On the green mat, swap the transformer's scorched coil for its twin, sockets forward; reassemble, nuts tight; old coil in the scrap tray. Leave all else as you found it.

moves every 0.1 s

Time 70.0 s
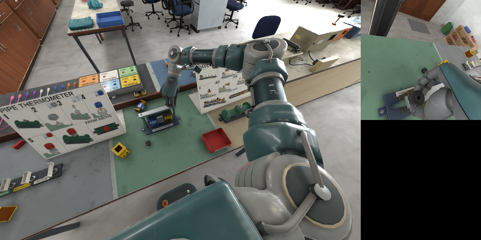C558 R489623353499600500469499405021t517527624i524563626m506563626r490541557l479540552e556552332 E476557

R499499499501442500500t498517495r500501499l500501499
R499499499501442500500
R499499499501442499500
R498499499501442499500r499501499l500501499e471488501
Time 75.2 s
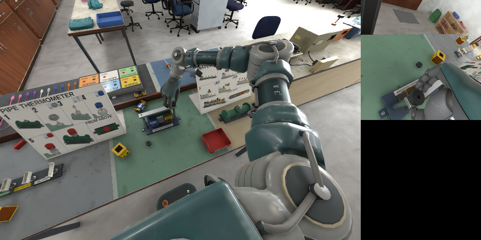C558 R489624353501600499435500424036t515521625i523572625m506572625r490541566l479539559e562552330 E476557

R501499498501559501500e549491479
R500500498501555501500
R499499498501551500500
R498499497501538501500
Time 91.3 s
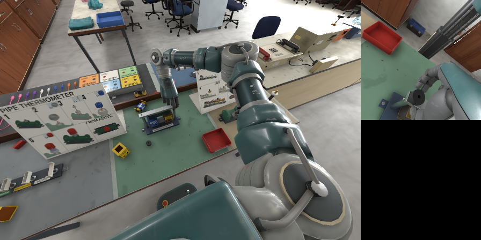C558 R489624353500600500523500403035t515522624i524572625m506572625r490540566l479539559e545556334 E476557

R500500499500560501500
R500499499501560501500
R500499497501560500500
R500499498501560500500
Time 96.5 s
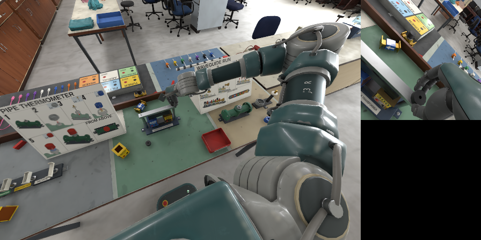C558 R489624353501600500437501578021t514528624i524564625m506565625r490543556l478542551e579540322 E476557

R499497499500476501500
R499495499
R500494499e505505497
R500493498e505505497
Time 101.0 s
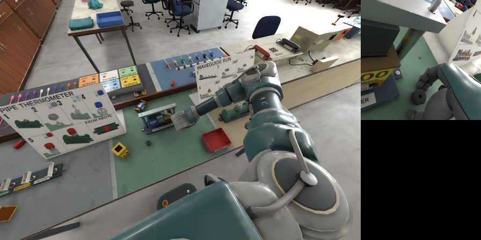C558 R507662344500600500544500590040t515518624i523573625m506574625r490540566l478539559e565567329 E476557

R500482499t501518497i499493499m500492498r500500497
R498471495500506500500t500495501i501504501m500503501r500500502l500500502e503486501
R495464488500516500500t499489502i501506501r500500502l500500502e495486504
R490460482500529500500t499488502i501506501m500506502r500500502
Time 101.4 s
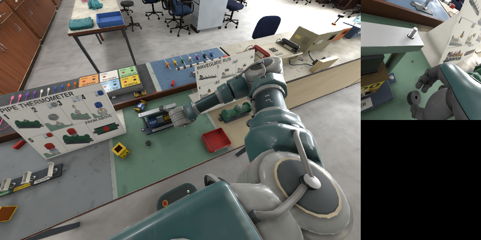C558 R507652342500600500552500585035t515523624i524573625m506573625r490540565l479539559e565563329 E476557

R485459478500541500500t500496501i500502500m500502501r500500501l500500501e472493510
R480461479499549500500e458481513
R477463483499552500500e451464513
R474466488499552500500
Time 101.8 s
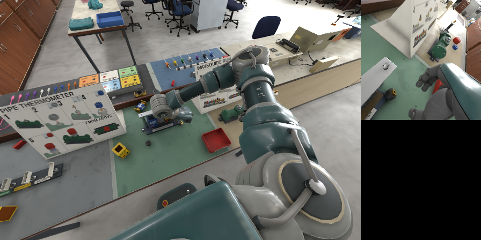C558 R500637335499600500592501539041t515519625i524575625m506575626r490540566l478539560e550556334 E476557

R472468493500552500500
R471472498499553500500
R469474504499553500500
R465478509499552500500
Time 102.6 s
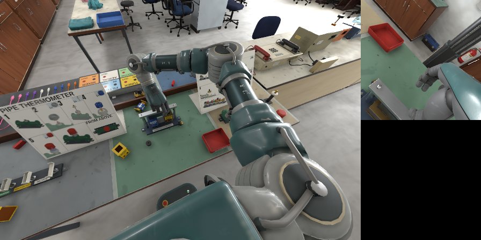C558 R475620341500600499554499416041t515519625i524575625m506575626r490540566l478539560e532556335 E476557

R483516511501519501500
R492520504501509501500
R498518501e487479500
R500512499e487473500
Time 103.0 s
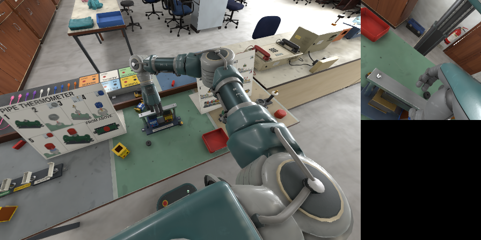C558 R470627344500600499537499407041t515519625i524575625m506575626r490540566l478539560e527557334 E476557

hold
R500502498
R500500499
hold
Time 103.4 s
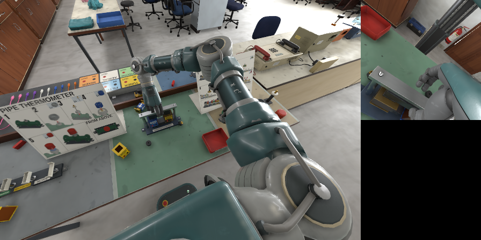C558 R470628345500600500537500407041t515519625i524575625m506575626r490540566l478539560e526553334 E476557

hold
hold
hold
R499499499
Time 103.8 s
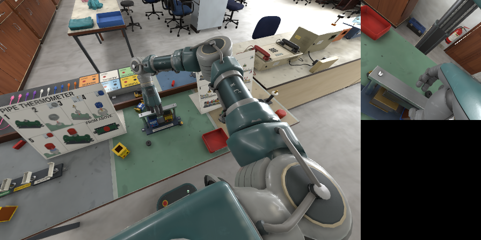C558 R470628345500600500537500407041t515519625i524575625m506575626r490540566l478539560e525553334 E476557

hold
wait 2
Rt500507500i500495500m500494500
hold
Rt500507499i500495500m500494499
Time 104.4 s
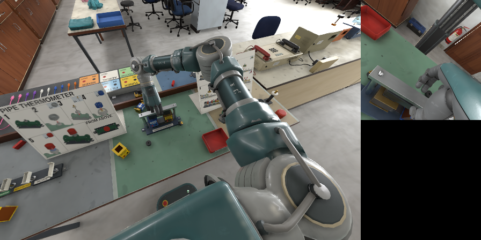C558 R470628345500600500537500407032t515523625i524571625m506570626r490540566l478539560e525553334 E476557

Rt500506499i500495500m500494499
Rt500505500i500495500m500495500
Rt500498500i500495500m500496500
Ri500495500m500495500
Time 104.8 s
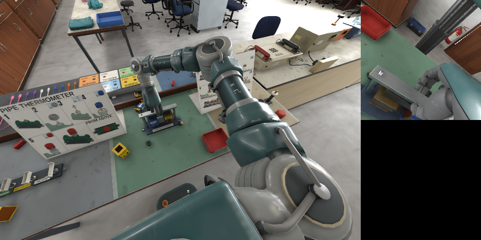C558 R470628345500600500537500407023t515527625i524565625m506565625r490540566l478539560e525553334 E476557

Ri500495500m500501500
Ri500495500
Rt500502500i500499500m500499500
Rt501510498i499496498m500494498r500500499l501500499
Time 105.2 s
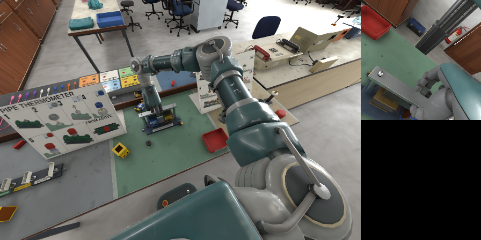C558 R470628345500600500537500407024t515525624i524562626m506565625r490540566l478539560e525553334 E476557

Rt501518496i499492497m500490497r500500497l501500497
Rt502521494i498489496m499489496
Rm499490496r500500497l501500497
R500496498t502520494i498488497m499489496r500500497l501500497
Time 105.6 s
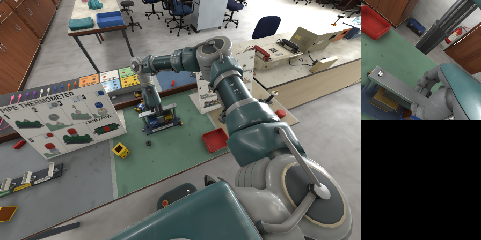C558 R470628345500600500537500407019t515528624i523561625m506562625r490540563l479539557e525553334 E476557

R499490498
R499484498r500500497l500500498
R499482499i498489496r500500497l500500498
R501482497
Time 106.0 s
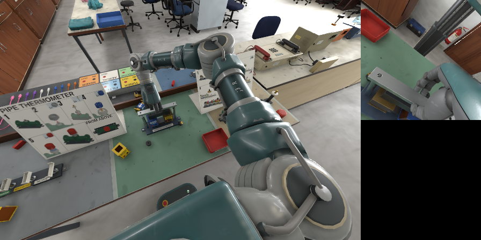C558 R470623345500600500537500407019t515527624i524561626m506561625r490540560l479539554e526550334 E476557

R502482493r500501497l500501498
R506489484
R509500472
R514512462
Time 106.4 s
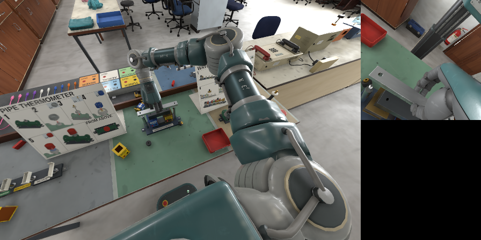C558 R472619339500600500537500407019t515527624i523561626m506561625r490541557l479540552e531547334 E476557

R516520456t501522493i499490496r499501499l500501499
R517526454
R517529454e515508500
R516531455t502521493r500502499l500501500e512512500
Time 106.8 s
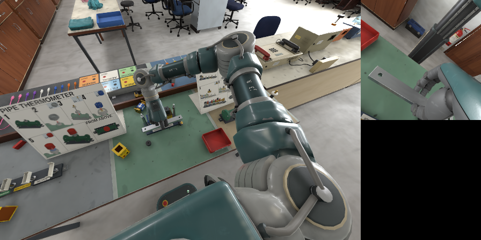C558 R479629322500600500537500407019t515527624i524561625m506561625r490542556l478541551e539550335 E476557

R516532456e510514500
R516534457
R516536458
R514536462
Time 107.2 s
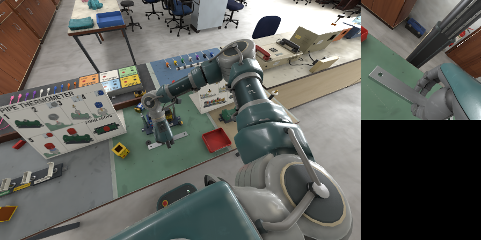C558 R485643305500600500537500407019t515527624i524561625m506561625r490543556l478542551e543556334 E476557

R512536466
R509533474500499500500
R505529483
R502523491
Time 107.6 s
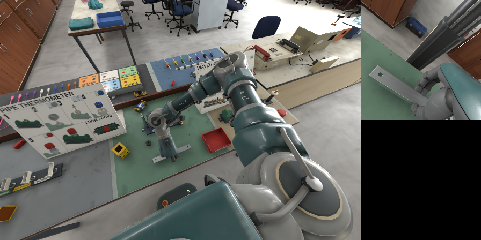C558 R490656295500600500538500407019t515527624i524561625m506561625r490543556l478542551e541564334 E476557

R501518497
R500511499
R500505499
hold
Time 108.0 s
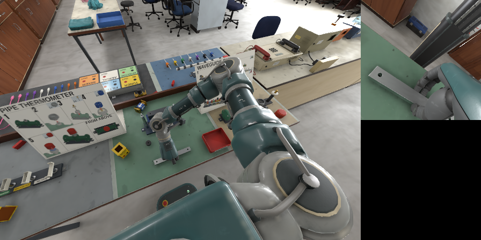C558 R490662294500600500538500407019t515527624i524561625m506561625r490543556l478542551e540567334 E476557

hold
Rt501511498i499495499m500495498
R500500499t500501500i500500501m500499500
Rt500499500i500501500m500501500
R500498500t500499500i500502500m500502500
R499489500t500499500i500502500m500502500
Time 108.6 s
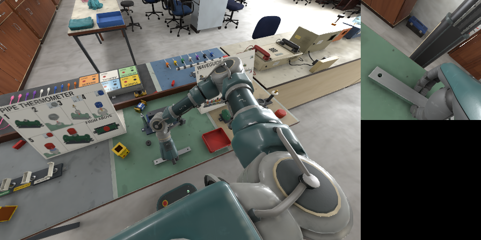C558 R490661294500600500538500407023t515525624i524563626m506563626r490543556l478542551e541567334 E476557

R499478500t500498500i500503500m500503500
R497466506t500493500i500510500m500510500r500498504l501498502
R494459514t500490500i500513500m500514500l500499503
R489457524t500493500m500511500r500498507l501498506e505472502
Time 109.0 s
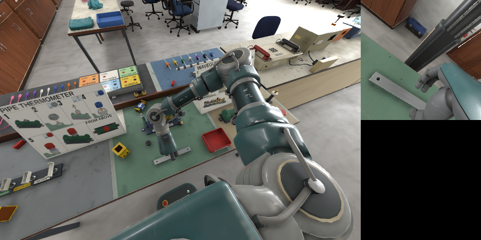C558 R488647298500600500538500407042t514517624i524574626m506574626r490541559l478541553e543560334 E476557

R487459530r500500504l500499504
R484463536t501500500i500502500r500500504
R484466538r500500502l500500502
R483469540r500500502
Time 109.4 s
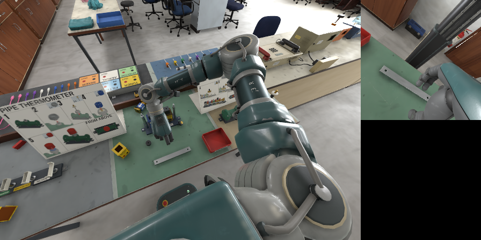C558 R482633313500600499538500407046t515516624i524577626m506577626r490541564l478540558e543552335 E476557

R482472542r500500502
R482475544l501500501
R481478545r500499501
R482484544r500499501
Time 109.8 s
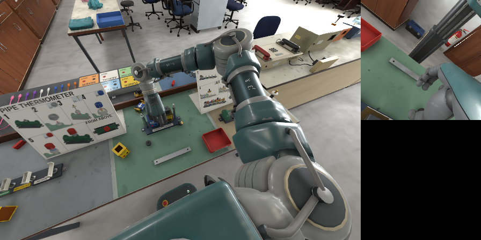C558 R475623331500600499538499407046t515516624i524577626m506577626r490541566l479540559e537548335 E476557

R482491542l500499501
R486503534
R489513524
R495521512
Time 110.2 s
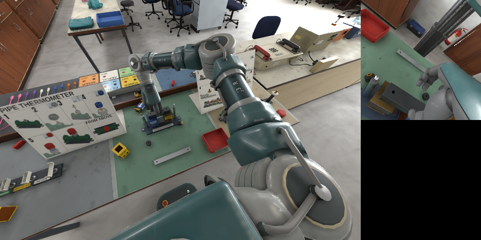C558 R470625344500600499538499407046t515516624i524577626m506577626r490540566l479539560e527551334 E476557

R498522504
R500520499
R499515498
hold
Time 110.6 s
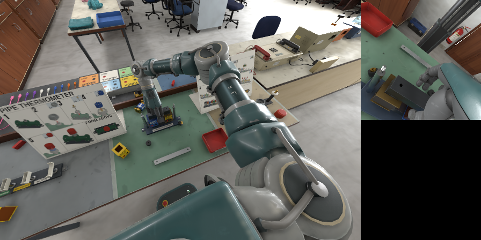C558 R469633345500600500538500407046t515516624i524577626m506577626r490540566l479539560e524556334 E476557

R500502499
hold
hold
hold
Rt500505500i500494500m500495500
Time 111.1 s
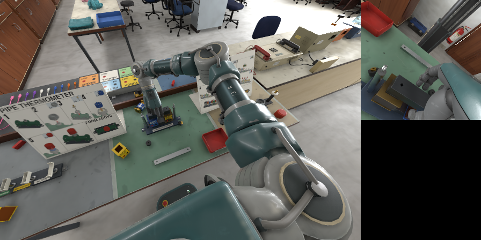C558 R470633345500600500538500407046t515516624i524577626m506577626r490540566l479539560e524556334 E476557

hold
Rt500505500i500494500m500494500
Rt500504500i500494500m500494500
Rt500504500i500494500m500494500
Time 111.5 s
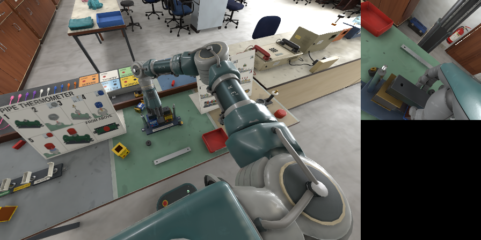C558 R470633345500600500538500407033t515522624i524570626m506571626r490540566l479539560e524556334 E476557

Rt500504500i500493500m500494500
Rt500504500i500498500m500494500
Rt500501499i500497499m500499499
R499500499t500512497i499492497m500495497r500500498l500501499
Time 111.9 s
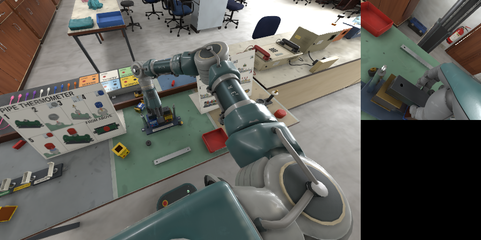C558 R470633345500600500538500407027t515524624i524566626m506567626r490540566l478539560e524556334 E476557

Rt502524493i498486496m500489495r500500497l501500497
Rt503531489i498483494m499485494l501501497
Rr500500497
R499496499i497482494m499485494r500500497l501501497e497497500
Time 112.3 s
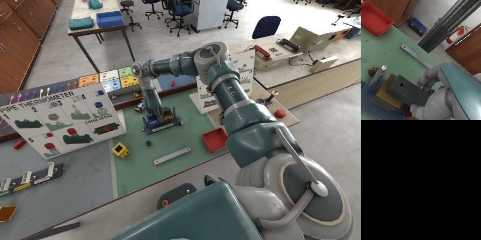C558 R470633345500600500538500407024t516526624i524565625m506566625r490540563l479540556e524556334 E476557

R499490499r500500497e498492500
R500482497r500500497l500500498
R501475495r500500497l500500498
R505478488
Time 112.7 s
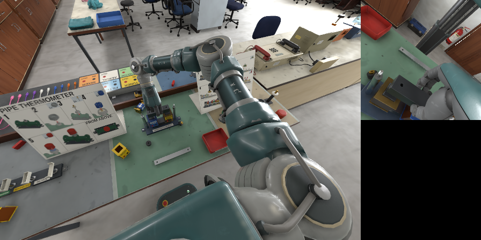C558 R470627344500600500538500407024t515526624i523565626m506565625r490540559l479540553e526552334 E476557

R509485480r500501498l500501498
R513499472
R514513467
R515524466t503530489r500501499l500501499
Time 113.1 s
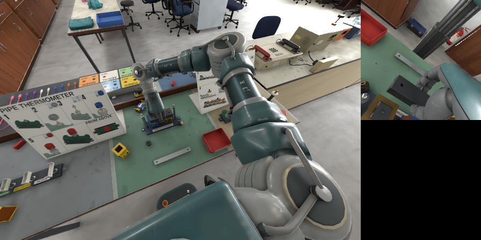C558 R475629333500600500538500407024t515526624i523565626m506565625r490541557l479541552e533550334 E476557

R514529467
R514531470
R513533471r499501499
R512533474
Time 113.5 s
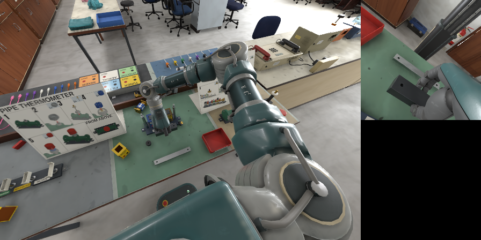C558 R481643322500600500538500407024t515526624i523565626m506565625r490542556l478542551e538556334 E476557

R510534476
R507533482e498516499
R504529489
R501521495
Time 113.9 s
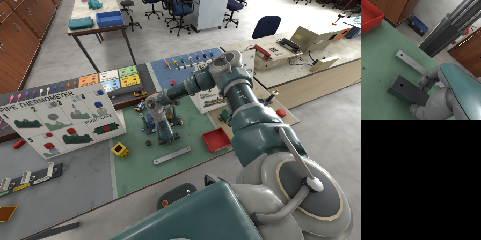C558 R484656316500600500538500407024t515526624i523565626m506565625r490542556l478542551e538562334 E476557

R501515497
R500508498
R500503498
hold
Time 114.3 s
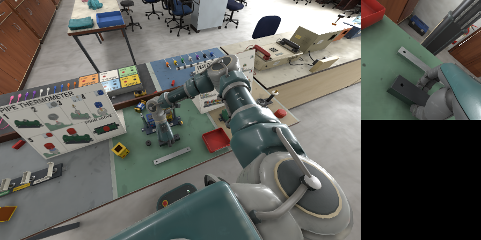C558 R484659316500600500538500407024t515526624i523565626m506565625r490542556l478542551e537565334 E476557

hold
R500501499t501516496i499491498m500493498
R500500499t500499500i500499500m500499500
Ri500501500m500501500
R500497499t500499500i500502500m500502500
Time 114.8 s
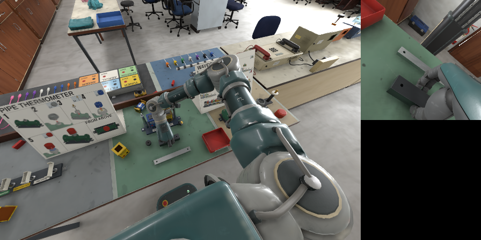C558 R484659316500600500538500407028t515524624i523567626m506566626r490542556l478542551e537565334 E476557

R500488500t500499500i500502500m500502500
R499476500t500498500i500503500m500503500
R499463502t500493500i500508500m500508500r500500503l500498502
R498454506t500489500i500512500m500513500r500499504l501497503
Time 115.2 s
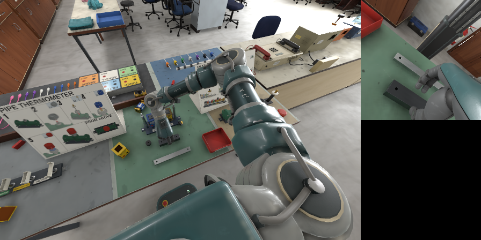C558 R484648317500600500538500407038t515519624i523573626m506573626r490542558l478541552e539561334 E476557

R498450515t500486500i500516500m500516500r501497505l501498505
R497451526t500487500i500514500m500514500r500499506l500500504
R496458537l500500503
R494466544r500501503
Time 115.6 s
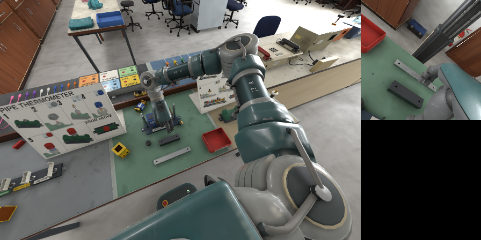C558 R482630329500600500538500407068t515505625i523589626m506589626r490540564l478539557e542551335 E476557

R494479548r500500502l500500502e483493501
R493492548e477501501
R495510539r500500501l501500502e476511501
R496523527l501500501
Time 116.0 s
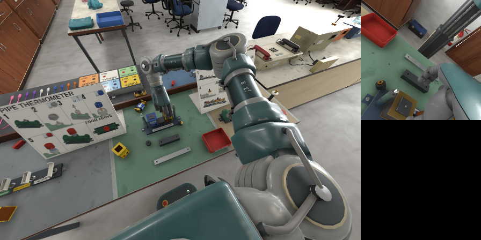C558 R480629347500600499538499407070t515504624i523589626m506589626r490540566l479539559e535551335 E476557

R499530514i500500499
R500529504
R500523499
R499516498
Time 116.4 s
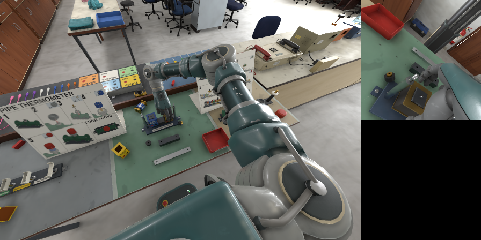C558 R480640349500600500538500407070t515504624i523589625m506589626r490540566l479539559e530558334 E476557

R499508498
hold
R500500499
R500500499500501500500
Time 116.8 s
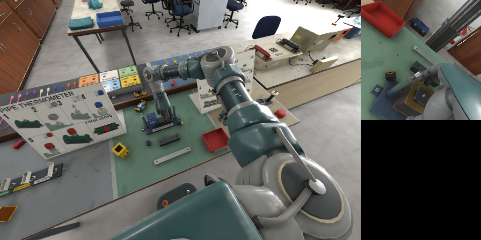C558 R480641349500600500538500407070t515504624i523589625m506589626r490540566l479539559e530559334 E476557

hold
hold
Rt500505500i500494500m501495499
hold
Ri500494500m500495500
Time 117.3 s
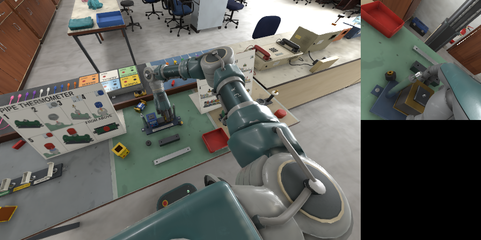C558 R480642349500600500537500407062t515508625i523584625m507585625r490540566l479539559e530559334 E476557

Rt500504500i500495500m500495500
Rt500504500i500495500m500495500
Rt500504500i500495500m500495500
Rt500504500i500495500m500495500
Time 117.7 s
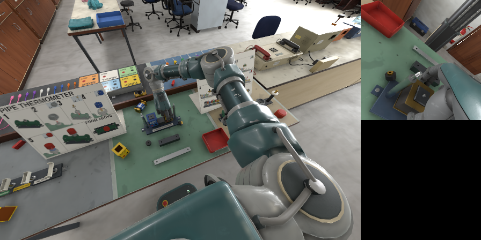C558 R480642349500600500537500407052t515512624i523579625m506580625r490540566l479539559e530559334 E476557

Rt500504500i500501500m500495500
Rt500504500m500499500
Rt500504500i500502500m500501500
Rt500501500i500499500m500499500
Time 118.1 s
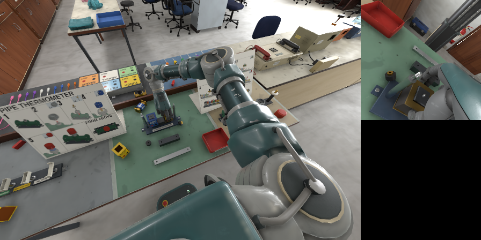C558 R480642349500600500537500407048t515516625i524580625m506579625r490540566l479539559e530559334 E476557

Rt500507499i500495500m500494499r500500499l500500499
R500499498t501515497i499491499m500489497r500500497l500500497
Rt501521496i499489499m499487497
R500494499r500500497l501501497
R500486499t502522496i499489499m499487497r500500497l501501498
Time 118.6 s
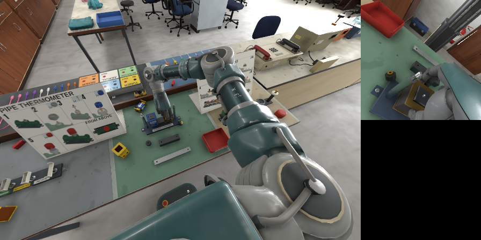C558 R480641349500600500537500407044t515517624i523577625m506577625r490540563l479540556e530559334 E476557

R499478499l501501498
R499474498r500500497l500500498
R499474498
R499473499t501521495i500489498r500501497l500500498
